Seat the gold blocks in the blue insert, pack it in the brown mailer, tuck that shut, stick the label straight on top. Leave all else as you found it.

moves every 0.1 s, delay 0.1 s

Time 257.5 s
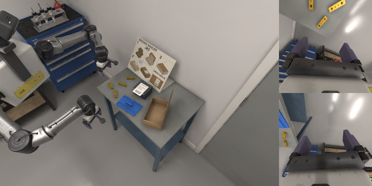C553 R431726368500600500457500410094e366689320 L435724472500600500457500410094e402689546

hold
R500499500 L500498500
R500495500e500495500 L500495500e500495500
R500489500e500489500 L500489500e500489500
R500483500e500483500 L500484500e500483500
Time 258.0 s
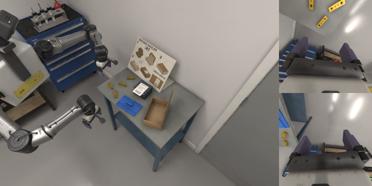C553 R431725368500600500457500410094e366689320 L435722472500600500457500410094e402688546

R500479500e500480500 L500479500e500480500
R500475500e500477500 L500475500e500478500
R500473500e500475500 L500473500e501477499
R500476500e500477500 L500476500e500477500
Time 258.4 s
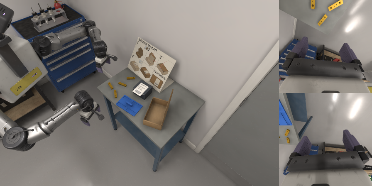C553 R431715368500600500457500410094e366680320 L435713472500600500457500410094e402680546

R500477500e500477500 L500477500e500477500
R500478500e500477500 L500478500e500477500
R500478500e500478500 L501478500e500478500
R500478500e500478500 L500478500e500478500
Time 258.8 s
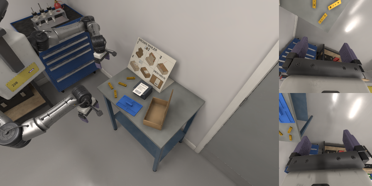C553 R431705368500600500457500410094e366670320 L435703472500600500457500410094e403670546

R500479500e500479500 L500479500e500478500
R500479500e500479500 L500479500e500479500
R500479500e500479500 L500479500e500479500
R500480500e500480500 L500480500e500480500
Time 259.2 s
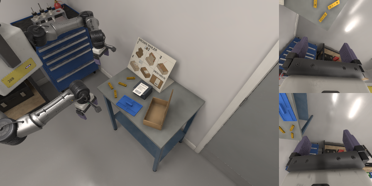C553 R431696368500600500457500410094e366661320 L435693472500600500457500410094e403661546

R500480500e500480500 L500480500e500480500
R500480500e500480500 L500480500e500480500
R500480500e500480500 L500480500e500480500
R500481500e500481500 L500481500e500480500
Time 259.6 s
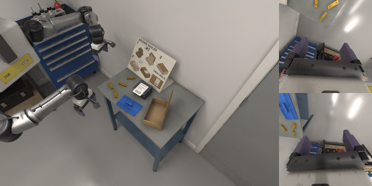C553 R431687368500600500457500410094e366652320 L435685472500600500457500410094e403652546

R500481500e500481500 L500481500e500481500
R500482500e500481500 L500482500e500482500
R500482500e500481500 L500482500e500482500
R500482500e500482500 L500482500e500481500
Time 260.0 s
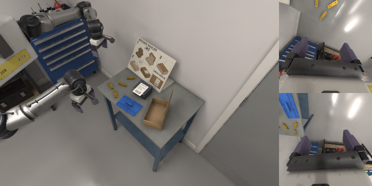C553 R431679368500600500457500410094e366644320 L435677472500600500457500410094e402644546

R500485500e500484500 L500485500e500482500
R500491500e500487500 L500490500e499485500
R500497500
hold
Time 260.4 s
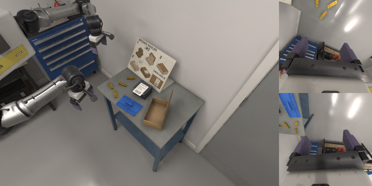C553 R431674368500600500457500410094e366637320 L435671472500600500457500410094e402637546

hold
R500498500
hold
hold
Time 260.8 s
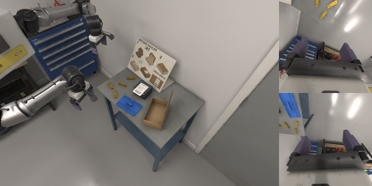C553 R431674368500600500457500410094e366637320 L435672472500600500457500410094e402636546

B501504506
B504510515
B507517527
B509524537
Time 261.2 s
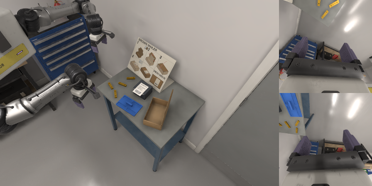C553 R435674373500600500460500408094e369637322 L436672477500600500460500408094e401636549

B513531547
B517537556
B520542564
B524545570
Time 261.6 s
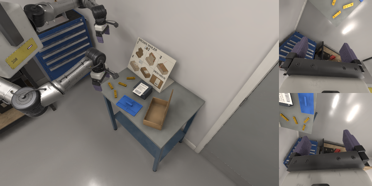C553 R453674403500600500474500404094e393637341 L438672506500600500474500404094e394636570

B529547575
B534548579
B537547580
B540545580
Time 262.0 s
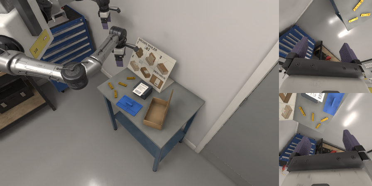C553 R475674452500600500496500400094e429637377 L438672549500600500496500400094e381636601

B541541579
B542538577
B541533573
B539527566
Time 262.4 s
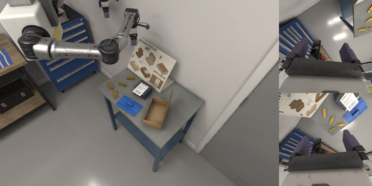C553 R490674502500600500519500402094e462637419 L432672588500600500519500402094e363636626

B536522559
B531517550
B525513540
B519509530
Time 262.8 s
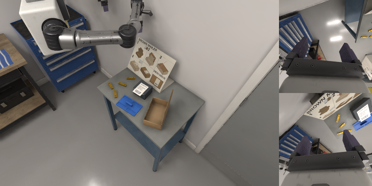C553 R497673537500600500535500406094e484637453 L424671612500600500535500406094e349636639

B512505520
hold
hold
hold
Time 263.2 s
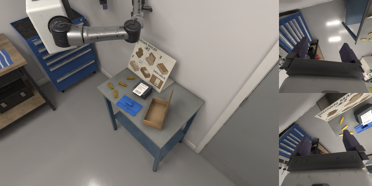C553 R497674546500600500540500408094e490637465 L421671618500600500540500408094e344636642

hold
hold
hold
R498506490500502500460
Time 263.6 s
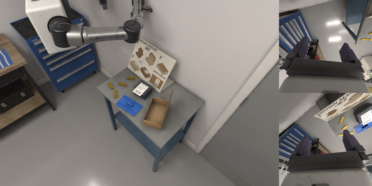C553 R497674546500600500540500408094e490637465 L421672617500600500540500408094e344636642

R497514479500505500460
R495523467500509500460
R493528459500511500500
R493531454500511500500
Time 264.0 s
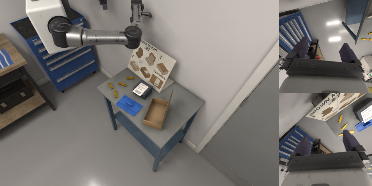C553 R496681536500600500531500405090e491641457 L422672617500600500540500408094e344636642

R493532453500511501460
R493532454500512501460
R492531454499512500462e494512454
R492531454499511500500
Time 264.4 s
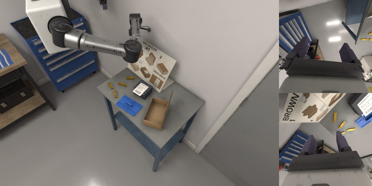C553 R493694516500600500514500401054e490649436 L421672617500600500540500408094e344636642

R493531454500511501500
R493532453500512501500
R493532453500512500500
R492531454500511500500
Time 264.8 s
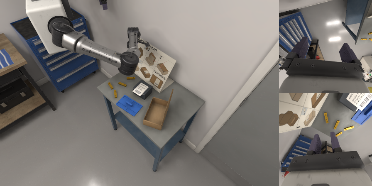C553 R490708496500600500497500400030e486655417 L421672617500600500540500408094e344636642

R492531454500511500500
R493531454500512500500
R493531454500512500500
R493532453500512500500
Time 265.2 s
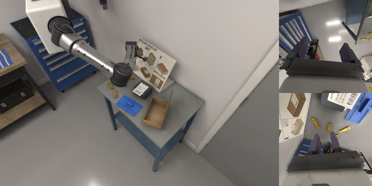C553 R487721476500600500480500402030e477658399 L421672617500600500540500408094e344636642

R492532453500511500500e478496467
R492531454500511500500
R493531454500511500500
R493532453500512500500
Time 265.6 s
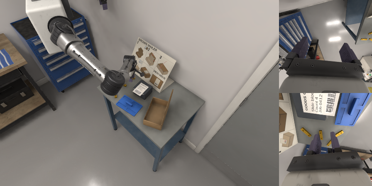C553 R484734456500600500464500407030e468657384 L421672617500600500540500408094e344636642

R493531454500512500500
R493530454500512500500
R493529456500511500500
R494524463499509500500
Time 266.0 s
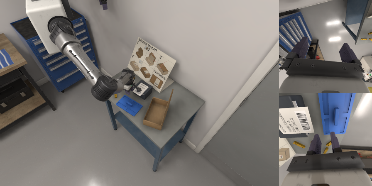C553 R481748436500600500448500415030e459655374 L421672617500600500540500408094e344636642

R496518474499506500500
R498509487500503500500
R499503496
hold
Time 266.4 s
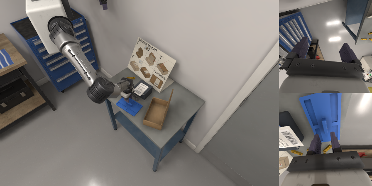C553 R479754427500600500441500419030e455655370 L421672617500600500540500408094e344636642

hold
R500510500
R501521500
R500530501e506516512
R500532500
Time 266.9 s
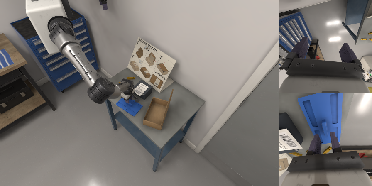C553 R480759427500600500442500419030e455657372 L421672617500600500540500408094e344636642

R501527500
R500518500
R500508500
R500502499
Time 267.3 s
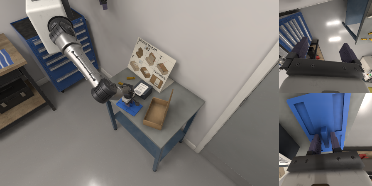C553 R480770427500600500442500419030e457664377 L421672617500600500540500408094e344636642

hold
R500500500500500500476
hold
hold
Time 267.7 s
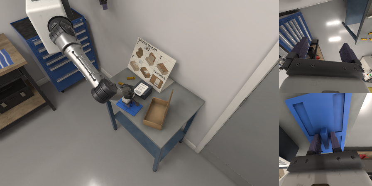C553 R480770427500600500442500419030e457664377 L421672617500600500540500408094e344636642

hold
hold
hold
hold
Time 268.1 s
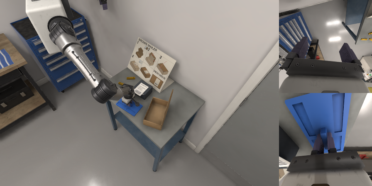C553 R480770427500600500442500419013e457664377 L421672617500600500540500408094e344636642

hold
R498498499500503500500
R496496497500505500500
R493496493500508500500
R491498492500511500500
R491501494500510500500
